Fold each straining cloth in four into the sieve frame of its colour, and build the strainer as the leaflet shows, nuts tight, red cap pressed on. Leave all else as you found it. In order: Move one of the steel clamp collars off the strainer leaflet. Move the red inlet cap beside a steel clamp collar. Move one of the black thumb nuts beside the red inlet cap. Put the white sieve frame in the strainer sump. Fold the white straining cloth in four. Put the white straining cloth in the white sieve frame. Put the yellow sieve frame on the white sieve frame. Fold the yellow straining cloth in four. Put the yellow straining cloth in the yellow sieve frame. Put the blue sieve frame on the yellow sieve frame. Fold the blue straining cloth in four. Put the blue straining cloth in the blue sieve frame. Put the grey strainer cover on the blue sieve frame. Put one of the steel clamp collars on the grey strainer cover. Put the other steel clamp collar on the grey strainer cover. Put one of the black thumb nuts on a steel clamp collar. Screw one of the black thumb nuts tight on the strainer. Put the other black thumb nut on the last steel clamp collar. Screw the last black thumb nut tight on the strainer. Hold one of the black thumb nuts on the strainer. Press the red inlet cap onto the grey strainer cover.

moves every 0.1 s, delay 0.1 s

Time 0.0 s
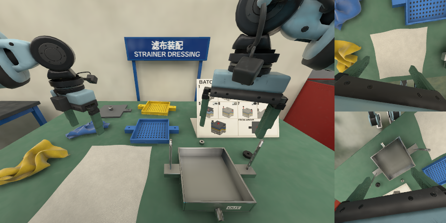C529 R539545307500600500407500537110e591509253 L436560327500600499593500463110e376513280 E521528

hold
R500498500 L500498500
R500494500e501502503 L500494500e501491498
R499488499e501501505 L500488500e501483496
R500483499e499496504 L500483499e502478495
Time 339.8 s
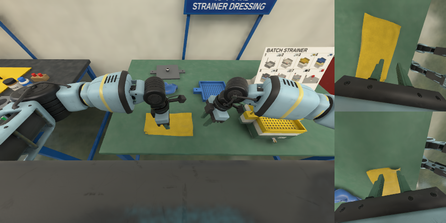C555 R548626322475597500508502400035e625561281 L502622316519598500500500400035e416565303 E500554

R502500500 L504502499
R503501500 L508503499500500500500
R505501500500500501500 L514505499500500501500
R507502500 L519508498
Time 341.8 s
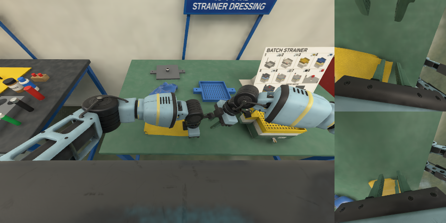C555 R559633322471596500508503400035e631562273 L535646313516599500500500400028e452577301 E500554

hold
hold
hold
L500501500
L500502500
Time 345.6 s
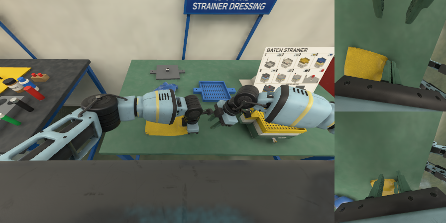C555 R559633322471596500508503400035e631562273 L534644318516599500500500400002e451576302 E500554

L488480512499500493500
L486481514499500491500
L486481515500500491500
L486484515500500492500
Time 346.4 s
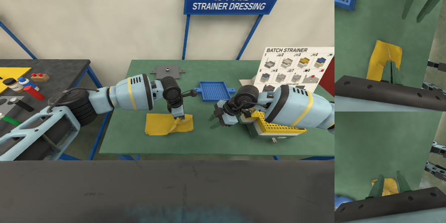C555 R559633322471596500508503400035e631562273 L520629331533594500500500400002e430572304 E500554

L486498513
L490499509
L494499506
hold
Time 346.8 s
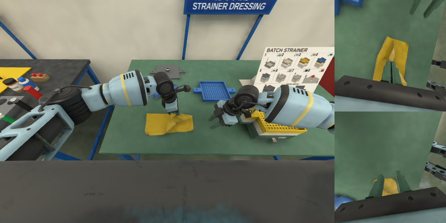C555 R559633322471596500508503400035e631562273 L516628335534594500500500400002e427571304 E500554

L499500501
hold
hold
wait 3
L502498502
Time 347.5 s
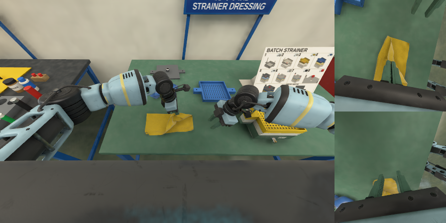C555 R559633322471596500508503400035e631562273 L516628336534594500500500400002e427571304 E500554

L503496504
L505494506
L507492508
L509491509
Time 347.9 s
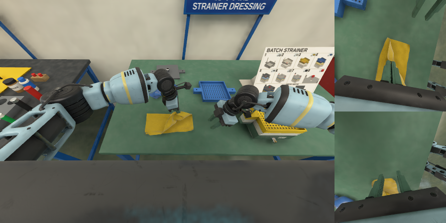C555 R559633322471596500508503400035e631562273 L517626338534594500500500400002e429570304 E500554

L509491509
L510493507500500501500
L510497503501500503500
L511502499501500505500
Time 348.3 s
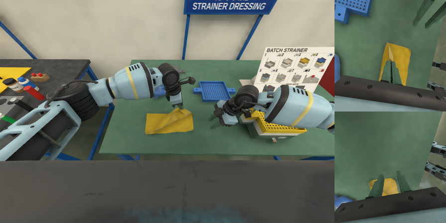C555 R559633322471596500508503400035e631562273 L521623341533594500500500400002e434568305 E500554

L511506497500500506500
L511509494500500507500
L511511492500500507500
L510512491500500507500
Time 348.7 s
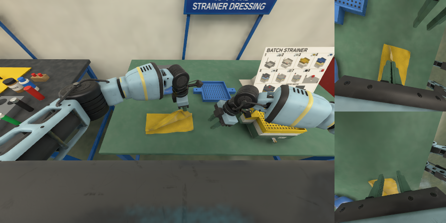C555 R559633322471596500508503400035e631562273 L527627339523597500500500400002e445567305 E500554

L509512490500500506500
L509513490500500504500
L509513490500500502500
L507514489500500501500
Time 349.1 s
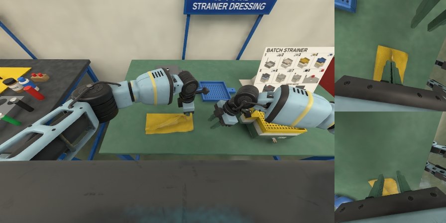C555 R559633322471596500508503400035e631562273 L531632335516599500500500400002e452569304 E500554

L506514488500500501500
L506514488
L506514488e504504498
L505514487
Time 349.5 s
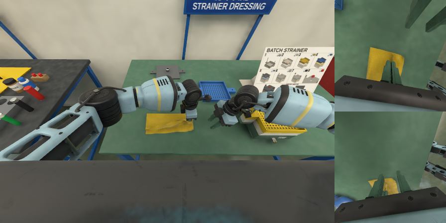C555 R559633322471596500508503400035e631562273 L533638329515599500500500400002e454571303 E500554

L504512487
L503511488
L503508490
L502506493
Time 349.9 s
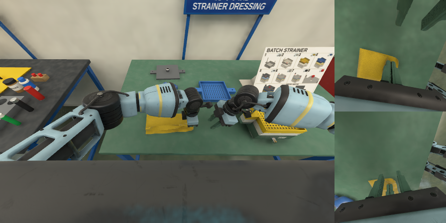C555 R559633322471596500508503400035e631562273 L535643324515599500500500400002e454574302 E500554

L501504496
L500502498
hold
L500500500
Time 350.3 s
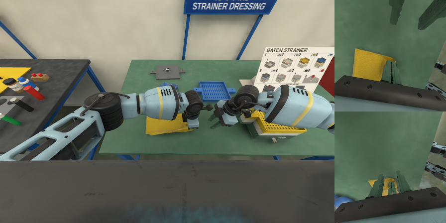C555 R559633322471596500508503400035e631562273 L535644323515599500500500400002e454575302 E500554

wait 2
L500500498
L500499497
L500499495
L500499493501500500500
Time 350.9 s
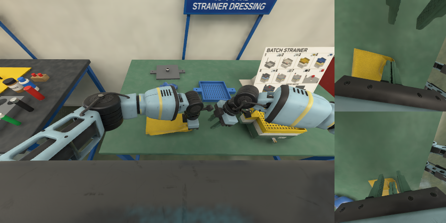C555 R559633322471596500508503400035e631562273 L535644322515599500500500400002e454575302 E500554

L501500491503500500500
L501501491506500500500
L500501492506500500500
L500500494505500500500
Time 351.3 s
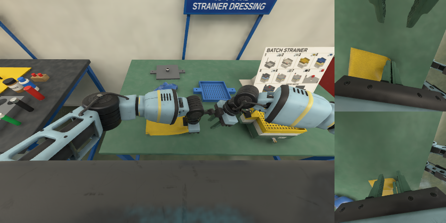C555 R559633322471596500508503400035e631562273 L535644318515599506500506400002e453575302 E500554

L500500496504500500500
L500501497503500500500
hold
hold
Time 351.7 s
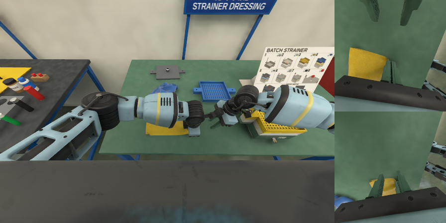C555 R559633322471596500508503400035e631562273 L535644317515598512500512401002e452575302 E500554

hold
L500500500500500500514
hold
hold
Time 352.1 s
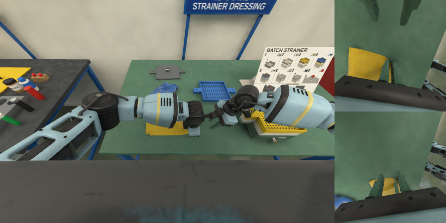C555 R559633322471596500508503400035e631562273 L535644317515598512500512401016e452575302 E500554

hold
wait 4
L500499496
L500498492
L500495488
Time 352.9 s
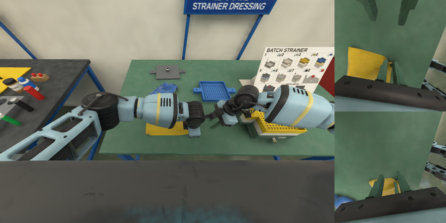C555 R559633322471596500508503400035e631562273 L535644315515598512500512401016e451575302 E500554

L499492486
L497485489500500501500e496490504
L494480492500499501500e495486505
L489478495499497502500
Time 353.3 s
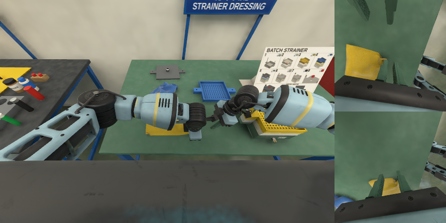C555 R559633322471596500508503400035e631562273 L534639311515598512500512401016e450573303 E500554

L485480497497494503500
L481482499496491503500
L479484500495489504500
L478484500494489505500
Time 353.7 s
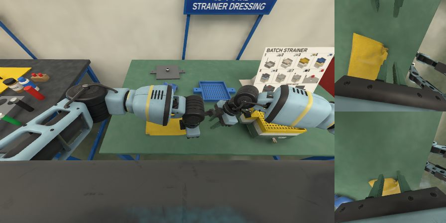C555 R559633322471596500508503400035e631562273 L526630310509599508512507401016e444567305 E500554

L478484500494489505500
L481486500495490504500
L484490500496492504500
L489493500497495503500
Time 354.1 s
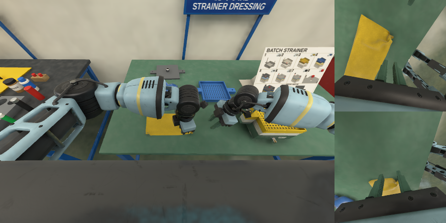C555 R559633322471596500508503400035e631562273 L518624310502600502525502403016e441565306 E500554

L493495500498497502500
hold
hold
hold
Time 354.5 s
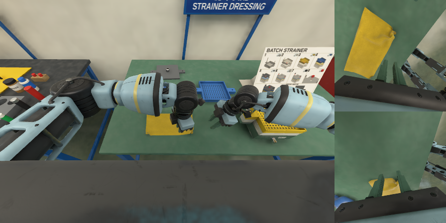C555 R559633322471596500508503400035e631562273 L516622310500600500529500404016e439564306 E500554

R497499503500498500510 L499500500500498500529
R494498507500495500500 L498501500500495500500
R491497511500491499500 L497501501500492500500
R489497514500489498500 L496501501500490500500
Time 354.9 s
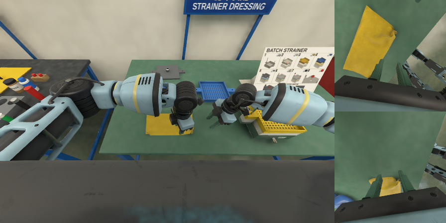C555 R556632325471596498515503401045e629563276 L515623310500600500536500407045e438565306 E500554

R486496517500486498500 L495502501500488500500
R485496519500484498500 L494502501500486500500e495500500
R484495521500484498500 L494502501500485500500e494499500
R484495521500484498500 L494502501500485500500
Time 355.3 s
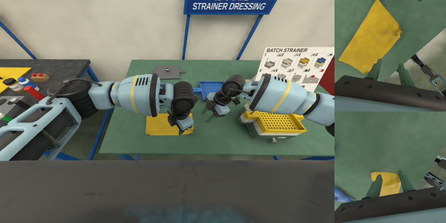C555 R550631333475597492537502407045e619563286 L513623310500600500554500416045e436565306 E500554

R485495521501484498500 L494502501500486500500
R485495520501484498500 L495502501500486500500
R484496519501484498500 L495502501500485500500
R483497517500484498500 L494503502500485500500
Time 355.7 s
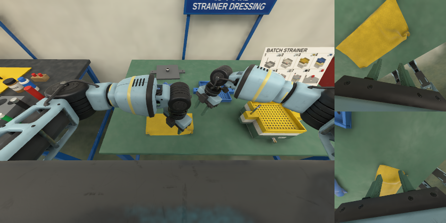C555 R543629342480597487559501419045e607562295 L510624311500600500571500430045e434567306 E500554

R482498514500484498500 L494503502501486499500
R481500510500484499500 L496504502502486499500
R480502506500483499500 L496505503503486499500
R479504503500483500500 L496506504503486499500
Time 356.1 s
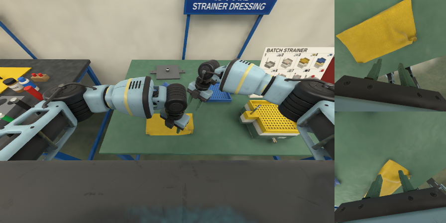C555 R535629346486597482577499436045e595562301 L508626312500600503585501447045e431569305 E500554

R478505501500484500500 L497507505504487498500
R477506499500484500500 L498508506505487498500
R477506499500484500500 L497508506505486498500
R477506499500484500500 L497508506505486498500e497503499
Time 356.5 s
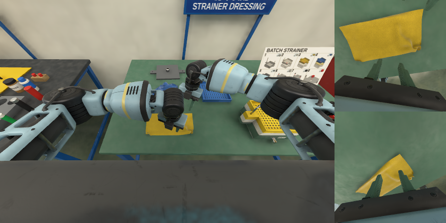C555 R525631346491597479590499457045e584564304 L507629314502599510594502465045e429572304 E500554

R477506499499484500500 L497508506506487499500
R477506499499484501500 L497508507506487499500
R477506499500484501500 L497509506505487498500
R478506499500484500500 L497509506505487498500
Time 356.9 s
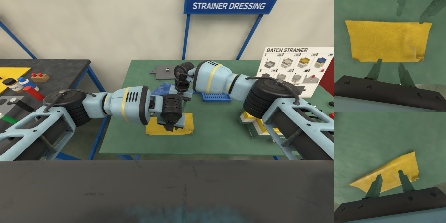C555 R515633346495597476598500480045e571565306 L506633317501598518599502485045e428573303 E500554

R478508498500485500500 L497511506505488498500
R480512497500487500500 L498514507504490499500
R485517496500492500500 L499517506503494500500
R491519495500497500500 L500518505501498500500
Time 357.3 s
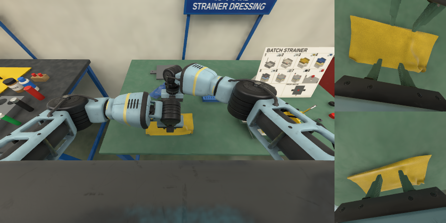C555 R507639345500597475600500499045e560568305 L505639319500597524600501500045e429578301 E500554

R495516495 L500515504
R496510497 L500510502
R498505498 L500505501
hold
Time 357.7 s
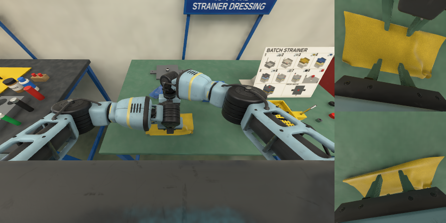C555 R505644343500597475600500500045e558570305 L505644321500597524600500500045e429580301 E500554

hold
R501500501
hold
R500501500
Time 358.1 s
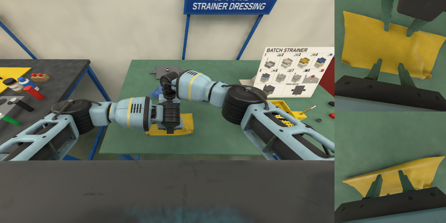C555 R505644343500597475600500500045e558570305 L505644321500597524600500500045e429580301 E500554

R500502500 L500501501
R500503500 L500503501
R500503500 L500504501
R500504500 L500504501e499498501
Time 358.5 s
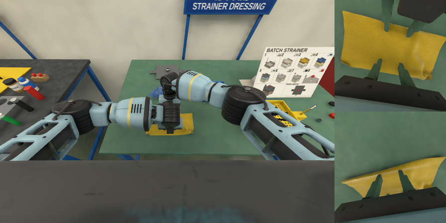C555 R505645343500597475600500499045e558571304 L505644321500597524600500500045e429580300 E500554

R500504500 L500504501501500499500
R500503500
R500502500 L500502501
hold
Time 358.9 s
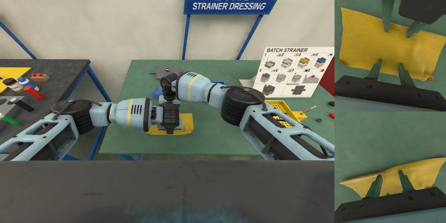C555 R505646343500597475600500499045e557571304 L505646321500597525600500500045e429580300 E500554

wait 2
R500501499 L500501500
R500502499 L500502500
R500503499 L500503500
R500503500 L500503501
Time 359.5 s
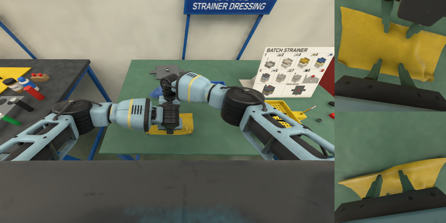C555 R505646343500597475600500499045e557572304 L505646321500597525600500500045e429580300 E500554

L499504501
R500503500 L499505501
L499504501
R500503500500500500500
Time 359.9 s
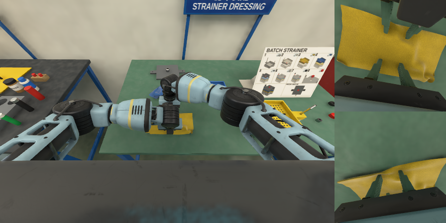C555 R505647343500597475600500500045e557572304 L505647322500597525600500500045e429581301 E500554

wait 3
L499503501
hold
hold
R500503500500500500493 L499503501500500500493
hold
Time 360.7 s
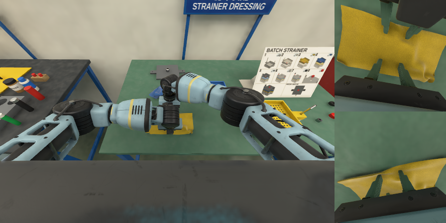C555 R505647343500597475600500500040e557572304 L505647322500597525600500500040e429581301 E500554

R501503500500500500493 L500503501500500500493
hold
R501503500499500500493 L500504500500500499493
hold
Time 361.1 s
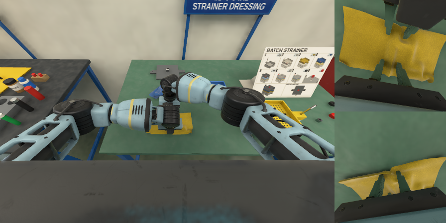C555 R505647343500597476600500500028e558572304 L505647322500597525600500500027e429581301 E500554

R500503500500500500493 L500504500499500500493
hold
R500503500500500500493 L500503500500500500493
hold
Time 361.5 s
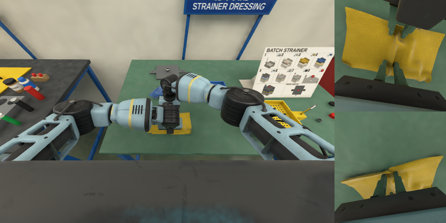C555 R505647343500597475600500500014e557572304 L505647322500597525600500500014e429581301 E500554

R500503500500500500494 L500504500500500500495
hold
R501503500500500500497 L500504500499500500497
hold
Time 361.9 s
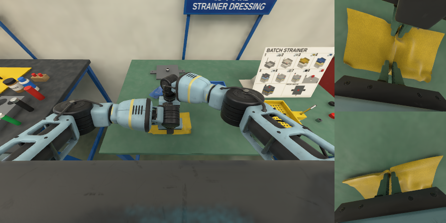C555 R505647343500597476600500500002e558572304 L505647322500597525600500500007e429581301 E500554

R501504500499500500497 L499504500500500500497
hold
R500504500500500500500
R501503500
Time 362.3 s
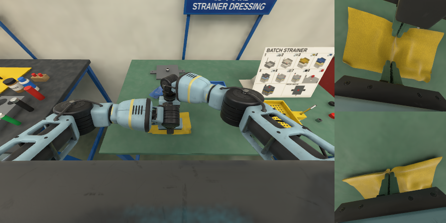C555 R505647343500597475600500500002e557572304 L505647322500597526600500500004e429581301 E500554

L499504500499500500497
hold
hold
R500504500 L499504500500500500500
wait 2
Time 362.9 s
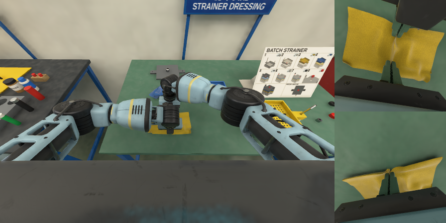C555 R505647343500597475600500500002e558572304 L505647322501597525600499500003e429581301 E500554

L499505500
R501503500
L499504500
hold
hold
R500504500
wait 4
R501499500 L499501500
R501495500 L499496500
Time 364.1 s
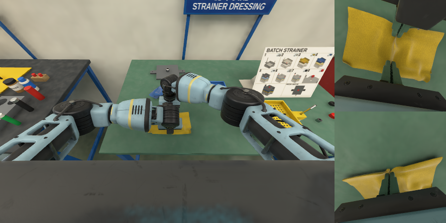C555 R505647343500597475600500500002e558572304 L505647322501597525600500500003e429581300 E500554

R500487501 L499488500
R500481500 L500481500
R500477500 L500477500
R500476499 L500475499
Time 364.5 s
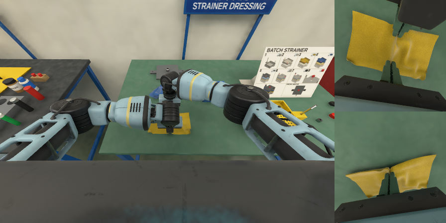C555 R505642343500597475600500500002e560569305 L505642322500597525600500500003e428579301 E500554

R500474500 L500475499
R500474500 L500474500e500485505
R500474499 L500474500e500484505
R500474499 L500474500e500485505
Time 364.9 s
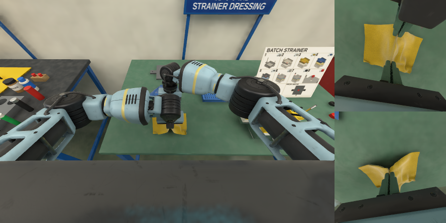C555 R505629343500597476600500500002e563562307 L505629322500597525600500500003e427572303 E500554

R500474500 L500474500
R500474500 L500474500
R500473500 L500474500
R500475500 L500475499
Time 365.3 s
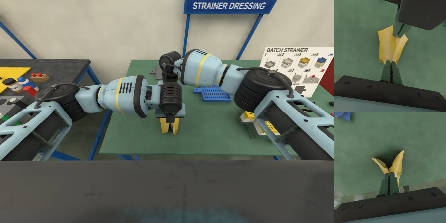C555 R505617343499597475600500500002e565556308 L505617322500597525600500500003e427566305 E500554

R500478500 L501477500
R500483500 L500482500
R500488500 L500488500
R500492500 L500493500
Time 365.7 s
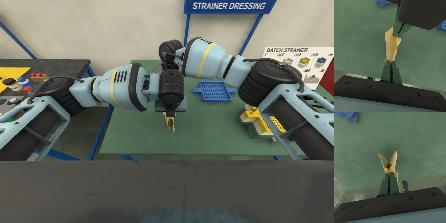C555 R505608343500597475600500500002e565552308 L505608322500597525600500500003e428562306 E500554

L500497500
hold
L500500500
hold
